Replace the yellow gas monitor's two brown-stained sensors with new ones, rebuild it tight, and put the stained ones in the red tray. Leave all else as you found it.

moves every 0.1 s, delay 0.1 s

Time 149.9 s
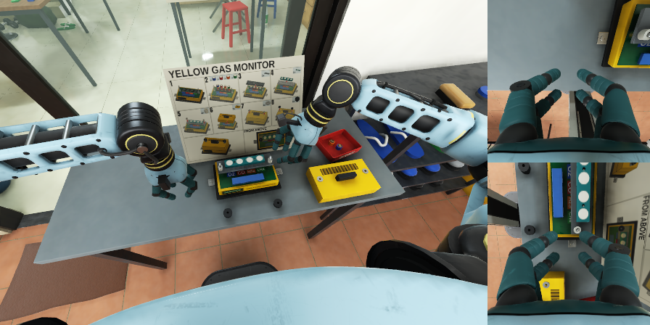C556 R534603329464593494483499598030t519477631i519523631m481523631r481477631e614556286 L460606304500600500598500518023t519519631i519481631m481481631r481520631e391544271 E489556

R566507486502500485500
R566507486502500485500
R566507486502500485500
R564507487502500485500
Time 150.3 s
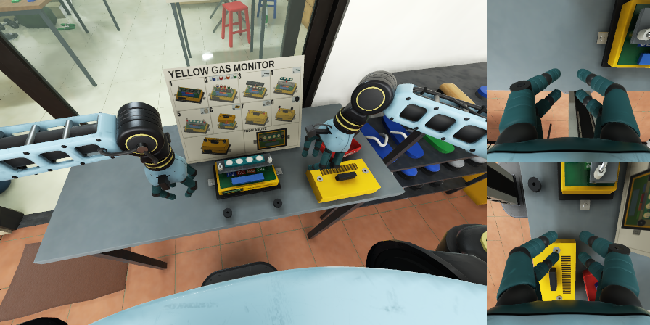C556 R556605325480598497482499598030t519477631i519523631m481523631r481477631e622550273 L460606304500600500598500518023t519519631i519481631m481481631r481520631e391544271 E489556

R556506488502500486500
R547505490502500488500
R533505492501500492500
R522506495501500494500
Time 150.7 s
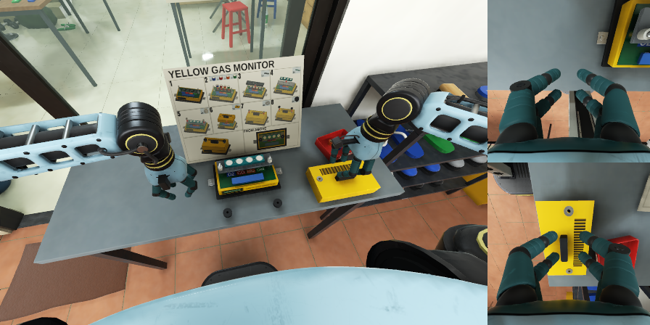C556 R575607321495600500482499598030t519477631i519523631m481523631r481477631e625543262 L460606304500600500598500518023t519519631i519481631m481481631r481520631e391544271 E489556

R512506497
R505505498500500498500
R501503498
hold
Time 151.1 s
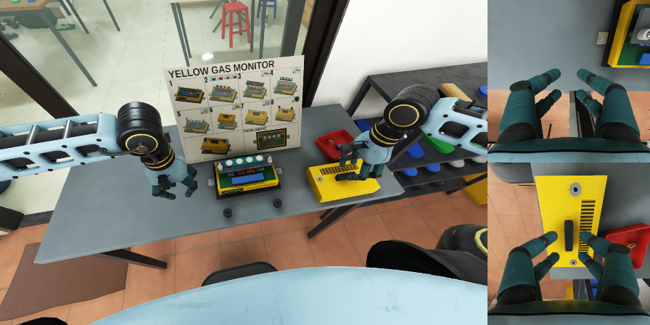C556 R581609320500600500482500598030t519477631i519523631m481523631r481477631e626542259 L460606304500600500598500518023t519519631i519481631m481481631r481520631e391544271 E489556

hold
R500500499
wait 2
R498504499
R498509498
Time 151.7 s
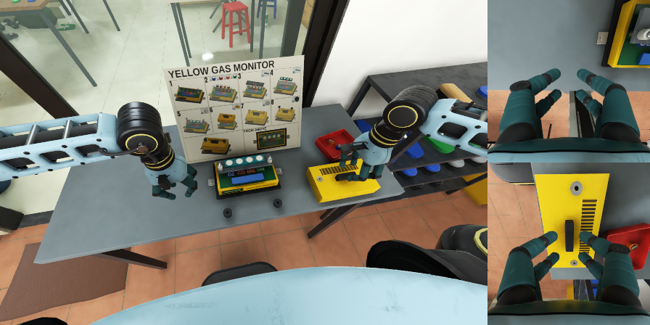C556 R582610320500600500482500598030t519477631i519523631m481523631r481477631e626542259 L460606304500600500598500518023t519519631i519481631m481481631r481520631e391544271 E489556

R498516498
R499519499
R499518499
R499514499
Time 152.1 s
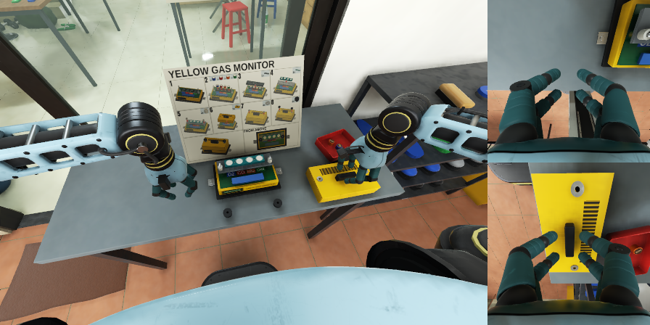C556 R581615320500600500482500598030t519477631i519523631m481523631r481477631e626543260 L460606304500600500598500518023t519519631i519481631m481481631r481520631e391544271 E489556

R499509499
R499505499
hold
hold
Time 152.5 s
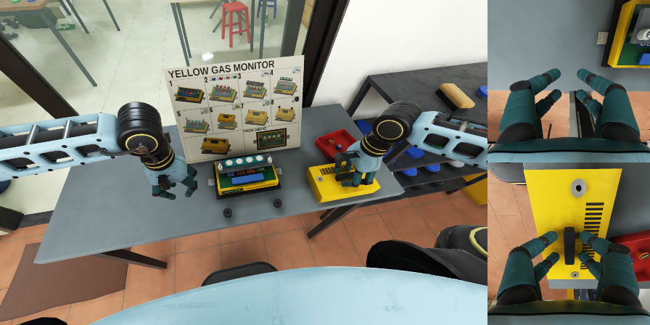C556 R581619320500600500482500598030t519477631i519523631m481523631r481477631e626543261 L460606304500600500598500518023t519519631i519481631m481481631r481520631e391544271 E489556

hold
Rt500507500i500494500m500494500r500505501
Rt500512500i500488500m500488500r500511501
Rr500511501
Rt500507498i500489497m500489497r500510497
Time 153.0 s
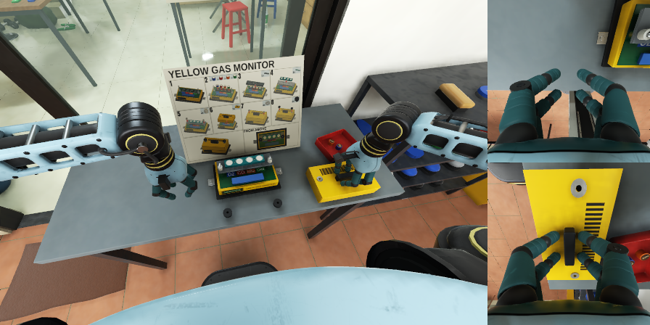C556 R581619320500600500482500598021t519482632i519519631m481519631r481480631e626544261 L460606304500600500598500518023t519519631i519481631m481481631r481520631e391544271 E489556

Rt500514493i500478489m500478489r500521489
Rt500521488i500469481m500469481r500529482
Rt500519490i500472484m500473485r500527485
R499495499t500521488i500469480m500469481r500530481
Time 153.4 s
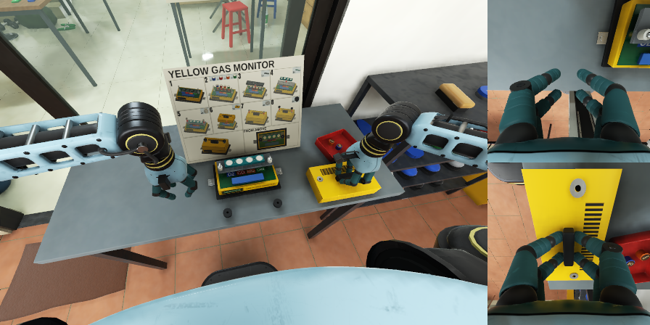C556 R581619320500600500482500598010t519487630i519513631m481513630r481487630e626544261 L460606304500600500598500518023t519519631i519481631m481481631r481520631e391544271 E489556

R498489499t500522488i500466478m500467479r500532480
R494480499t500523488i500465477m500467478r500533479
R487472500m500466478
R475467501
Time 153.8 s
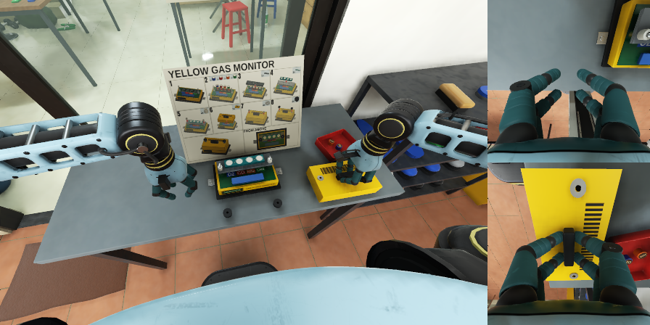C556 R580616320500600500482500598009t519488630i519513631m481513630r481487630e626543260 L460606304500600500598500518023t519519631i519481631m481481631r481520631e391544271 E489556

R463466502
R455466502
R452466502
R451467502e483513543
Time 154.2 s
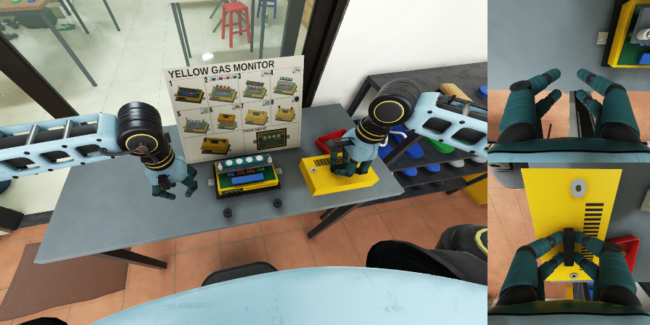C556 R570606321500600500482500598009t519488630i519513631m481513630r481487630e624546266 L460606304500600500598500518023t519519631i519481631m481481631r481520631e391544271 E489556

R450469502
R448472503
R445476503
R443482502
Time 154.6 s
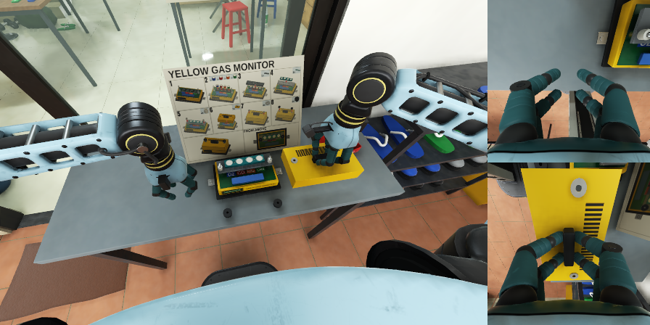C556 R554595322500600500482500598009t519488630i519513631m481513630r481487630e618550281 L460606304500600500598500518023t519519631i519481631m481481631r481520631e391544271 E489556

R442487502
R441492502 L500500499
R441496502e453500539
R440498503e452494535
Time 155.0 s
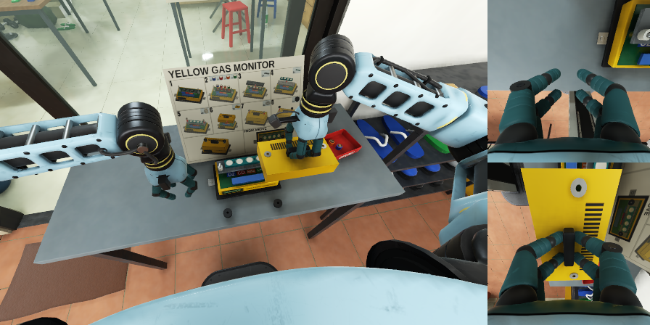C556 R535590323500600500482501598009t519488630i519513631m481513630r481487630e604554297 L460606304500600500598500518023t519519631i519481631m481481631r481520631e391544271 E489556

R441499503e452494530
R445500503e452496525
R451502502
R462510501
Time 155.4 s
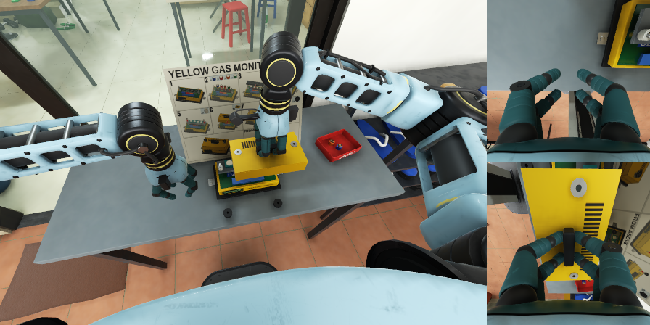C556 R515590325501600499482501598009t519488630i519513631m481513630r481487630e588552309 L460607304500600500598500518023t519519631i519481631m481481631r481520631e391544271 E489556

R474519500
R486527500
R495530500
R500527500
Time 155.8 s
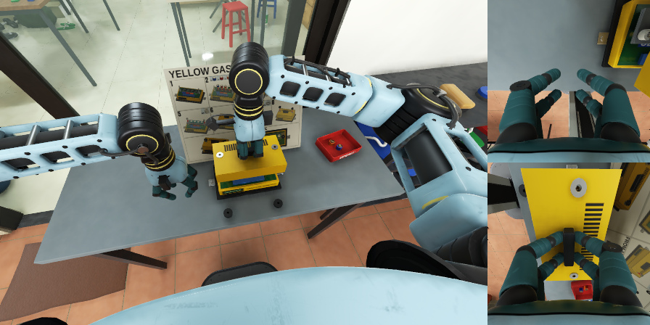C556 R505595325501600499482501598009t519488630i519513631m481513630r481487630e578554312 L460607304500600500598500518023t519519631i519481631m481481631r481520631e392544271 E489556

R501521499
R501513499
R500508499
Rt499522488i500465476m500466477
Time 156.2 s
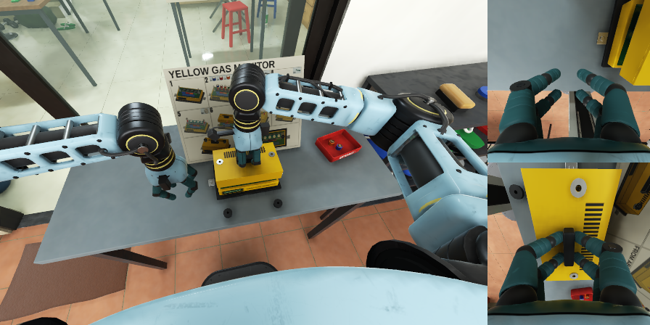C556 R504603325500600500482500598009t519488630i519513631m481513630r481487630e579558311 L460607304500600500598500518023t519519631i519481631m481481631r481520631e391544271 E489556

hold
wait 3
R501499499
R502499499
hold
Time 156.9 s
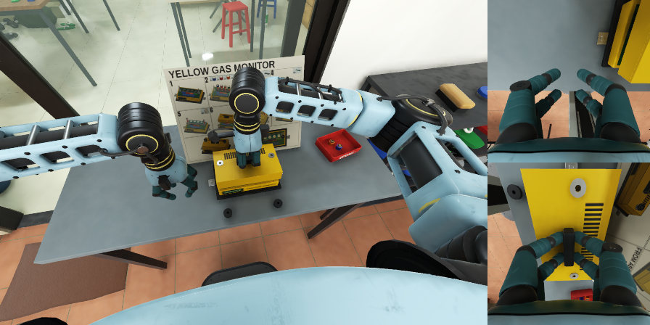C556 R504605326500600500482500598009t518487630i519513631m481513630r481487630e579558311 L460607304500600500598500518023t519519631i519481631m481481631r481520631e391544271 E489556

hold
hold
R500500499502500500500
R499502499503500500500
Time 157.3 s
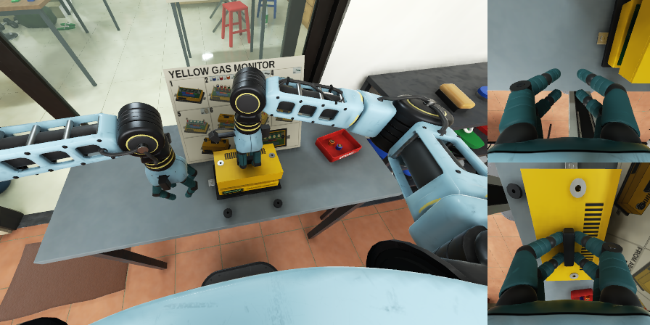C556 R505605326500600500482500598009t518487630i519513631m481513630r481487630e579559311 L460607304500600500598500518023t519519631i519481631m481481631r481520631e391544271 E489556

R499503500
R500503499
hold
hold
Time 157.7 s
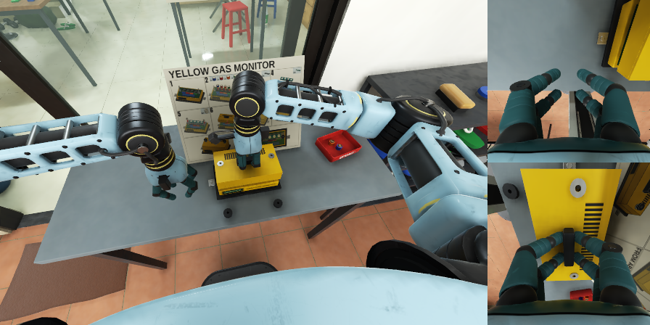C556 R504606326500600502482498598009t518487630i519513631m481513630r481487630e579559311 L460607304500600500598500518023t519519631i519481631m481481631r481520631e391544271 E489556

hold
R500500499
hold
R500501500
R500502500
R500504499
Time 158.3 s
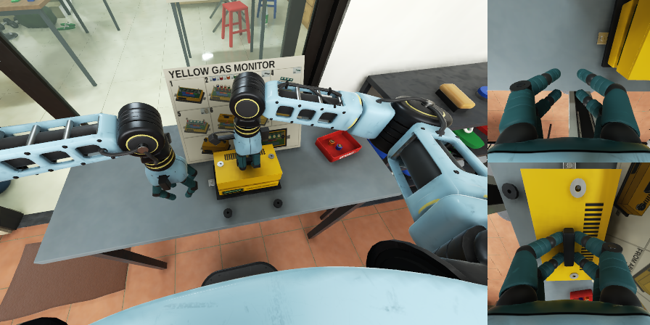C556 R504606326500600502482498598009t518487630i519513631m481513630r481487630e579559311 L460607304500600500598500518023t519519631i519481631m481481631r481520631e391544271 E489556

R501505498
R501505498
R501504499
R500503499
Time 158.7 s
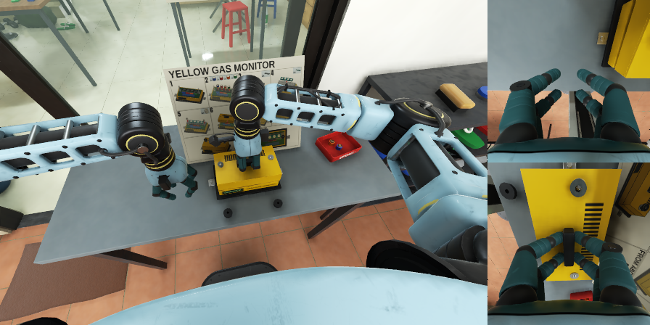C556 R504608326500600502482498598009t518487630i519513631m481513630r481487630e579560311 L460607304500600500598500518023t519519631i519481631m481481631r481520631e391544271 E489556

R500503499
hold
Rt501522489i500465475r500532480
hold
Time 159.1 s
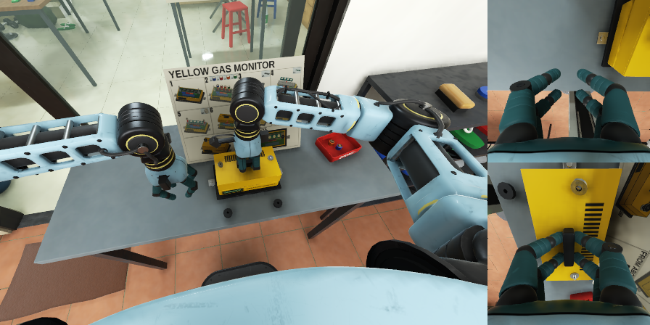C556 R504609326500600502482498598009t518487630i519513630m481513630r481487630e579560311 L460607304500600500598500518023t519519631i519481631m481481631r481520631e391544271 E489556

hold
hold
R501498499
R501496499
R500494499
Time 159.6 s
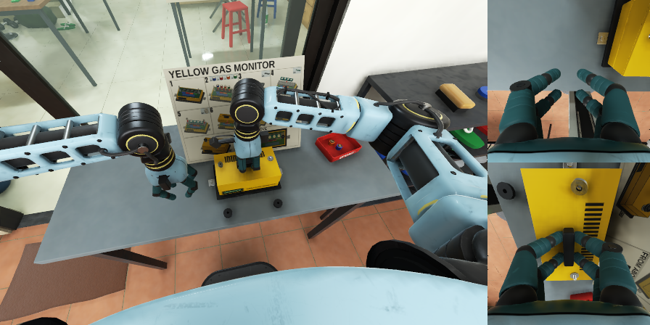C556 R504609326500600502482498598009t519487630i519513630m481512630r481487630e579560310 L460607304500600500598500518023t519519631i519481631m481481631r481520631e391544271 E489556

R500493499
R500493499
R501494499
R501495499
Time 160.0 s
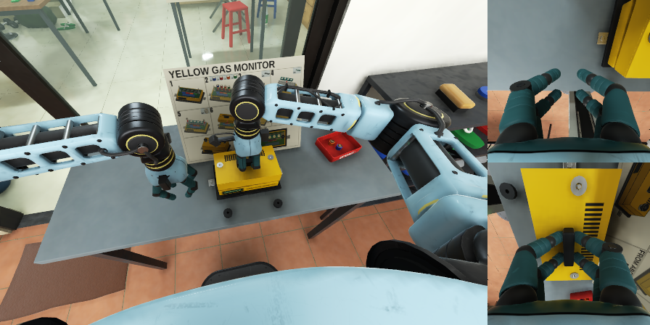C556 R504607326500600502482498598009t519487630i519513630m481512630r481487630e579560311 L460607304500600500598500518023t519519631i519481631m481481631r481520631e391544271 E489556

hold
R500499499
R500502499
R500504499
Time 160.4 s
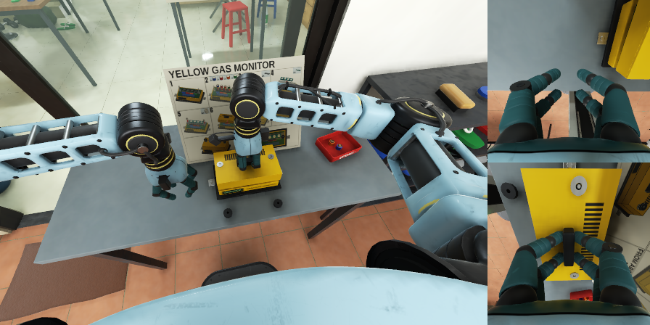C556 R504607326500600502482498598009t519487630i519513630m481512630r481487630e579559311 L460607304500600500598500518023t519519631i519481631m481481631r481520631e391544271 E489556

R500505499
R500505499
R501504499
R501503499
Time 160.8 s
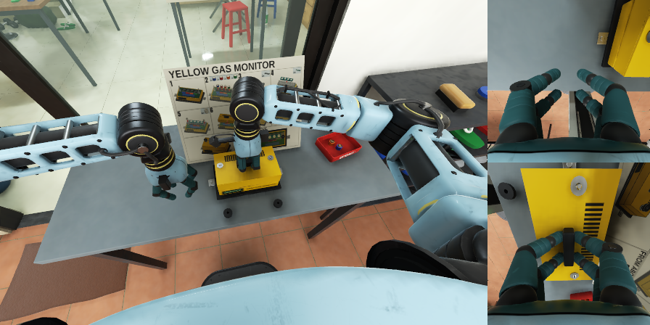C556 R504609326500600502482498598009t519487630i519513630m481512630r481487630e579560311 L460607304500600500598500518023t519519631i519481631m481481631r481520631e391544271 E489556

hold
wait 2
Rt500511496i500480490m500481491r500518492 Lt500498500i500504499m500504499r500496499
Rt500499500i500499500m500499500r500499500 Lt500494498i500510497m500510497r500490497
Rt500498500i500502500m500502500r500498500 Lt500498500i500504499m500504499r500495499
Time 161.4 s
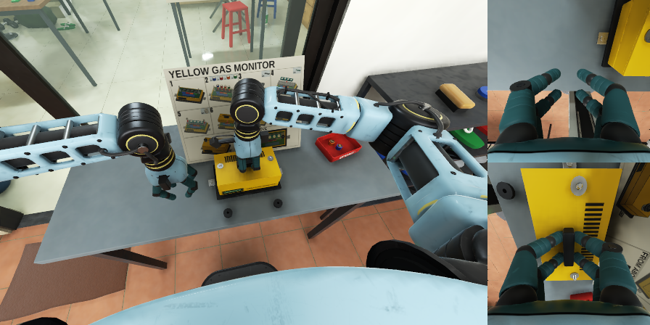C556 R504609326500600502482498598010t519487630i519513630m481513630r481487630e579561310 L460607304500600500598500518022t519519631i519481631m481481631r481519631e391544271 E489556

Rt500496500i500504500m500504500r500496500 Lt500501501i500498501m500498501r500501501
Rt500493500i500508500m500508500r500493500
Rt500491500i500509500m500509500r500492500 Li500496501m500496501r500504501
Rt499494500i500506500m500507500r500494500
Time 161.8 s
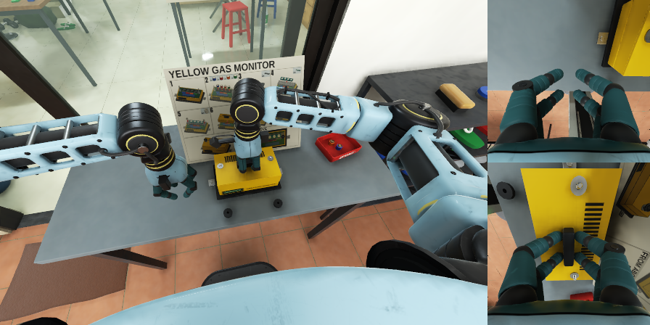C556 R504609326500600502482498598018t519483630i519517631m481517631r481483631e579561310 L460607304500600500598500518018t519518631i519484631m481484631r481516631e391544271 E489556

Rm500503500
hold
R500499499
R500496499
R500490499
